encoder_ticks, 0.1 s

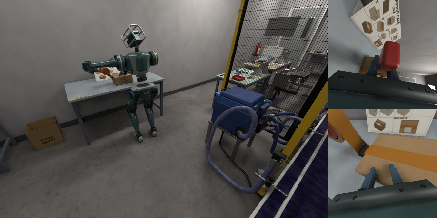R joints 70 9 -98 107 -164 69 79, 446 127 895, 67 43 -60, 54 -84 0, 38. L joints 88 90 -104 94 -13 34 -21, 510 415 1002, 73 -59 -34, 0 -50 87, 22. Torso joints 386. Base. Camera -1573 641 1503, 73 -46 -51, -53 -85 0
2840,2155,934,3263,179,2833,2948,38,3050,3070,864,3115,1898,2430,1804,22,386,0,0,2048

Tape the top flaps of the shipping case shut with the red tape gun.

2838,2153,930,3254,187,2830,2943,38,3040,3062,863,3137,1923,2404,1794,0,386,0,0,2048
